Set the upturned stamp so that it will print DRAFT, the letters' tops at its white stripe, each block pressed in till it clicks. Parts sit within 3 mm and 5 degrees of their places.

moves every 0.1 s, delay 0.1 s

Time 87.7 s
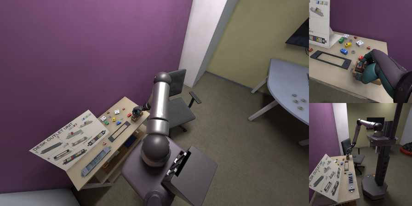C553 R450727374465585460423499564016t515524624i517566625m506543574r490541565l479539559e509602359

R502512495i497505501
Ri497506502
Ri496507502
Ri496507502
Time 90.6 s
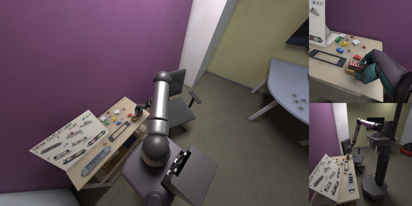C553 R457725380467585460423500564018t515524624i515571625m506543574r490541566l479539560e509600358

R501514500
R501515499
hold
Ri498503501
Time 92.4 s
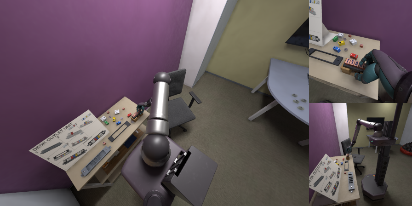C553 R460726384467585460423500564018t515524624i514571626m506543574r490541566l479539560e509602359

R501515498e503514502
hold
R503513496i498504501
hold
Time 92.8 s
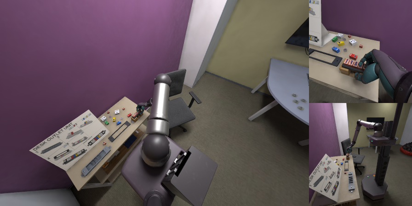C553 R459727386465585461423498564016t515524624i517566624m506543574r490541566l479539560e510605360

Ri497505502
Ri496506502
R503511496i496507502
R503504496i495507502
R504496497i495508502
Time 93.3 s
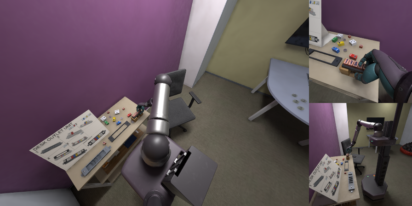C553 R459727386464585461423497564016t515524624i517566625m506543574r490541566l479539560e510605360

R506492501
R509492507i496506500
R509494510i498501499
R509499509i501497499
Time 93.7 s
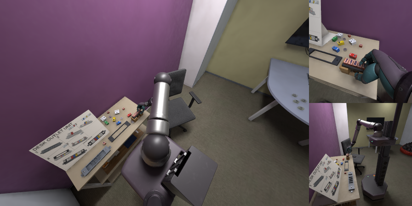C553 R461726385466585460423500564020t515524624i514574627m506543574r490541566l479539560e510602359

R507506506i501496499
R504512502i501497499
R501514500
R501515498i500499500
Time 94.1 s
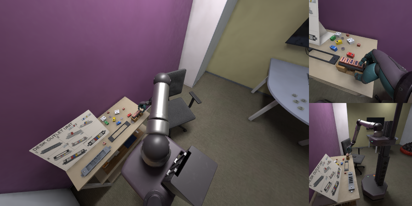C553 R463726388466585460423500564018t515524624i515570625m506543574r490541566l479539560e509604359

R501514497i499501501
hold
Ri497503502
Ri497504502
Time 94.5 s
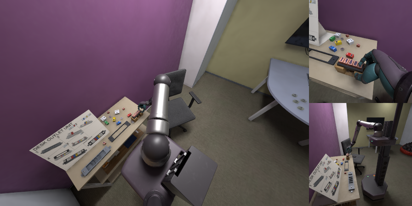C553 R462728390465585461423498564016t515524624i517566624m506543574r490541566l479539560e509606360

Ri496505502
Ri496506502
R502510495t500490500i495518501
R502504495i495521500e502500500
R502496496i495523500e500490498
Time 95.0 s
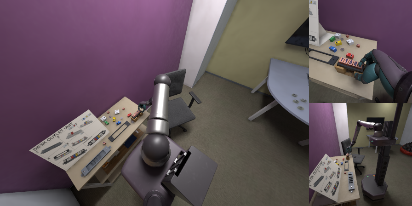C553 R462727390464585461423497564018t515522624i516567625m506543574r490541566l479539560e509606360

R500485497i495522500e499482497
R500480499i496519499
R501481499i501499500
R506484500i503490501
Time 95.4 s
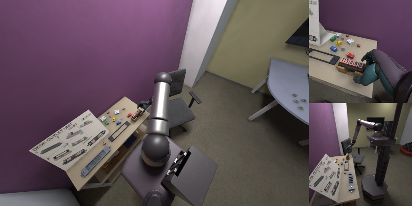C553 R463724388466585460423500564038t515514624i512591625m506543574r490541566l479539560e510601358

R510484500i503489501
R515478502
R520472504
R523467505
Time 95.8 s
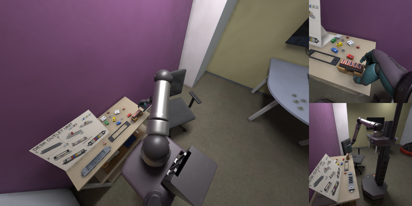C553 R466718389467585460423500564033t515514624i515580626m506543574r490541566l479539560e510596357

R525465505
R523467504e508476490
R520472504
R515479502
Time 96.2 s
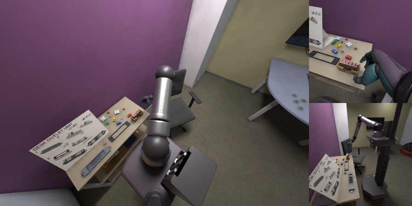C553 R474708391467585460423500564033t515514624i515580626m506543574r490541566l479539560e512588354

R510486501
R505491500
R502496499
hold
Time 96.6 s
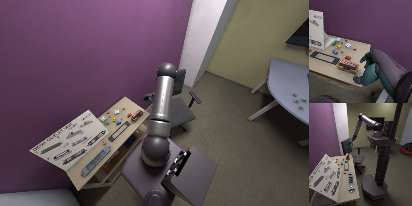C553 R478702392467585460423500564033t515514624i515580626m506543574r490541566l479539560e514584353

hold
hold
hold
hold
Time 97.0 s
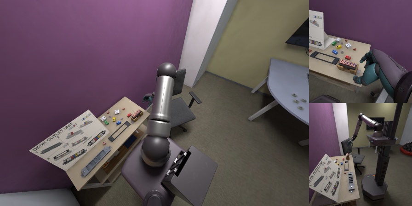C553 R478701392467585460423500564033t515514624i515580626m506543574r490541566l479539560e514584352

hold
hold
hold
hold
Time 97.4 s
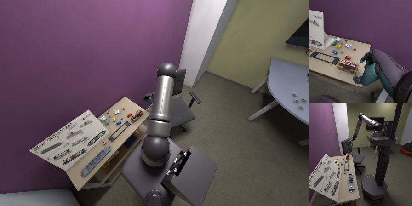C553 R478702392467585460423500564033t515514624i515580626m506543574r490541566l479539560e514584352

done
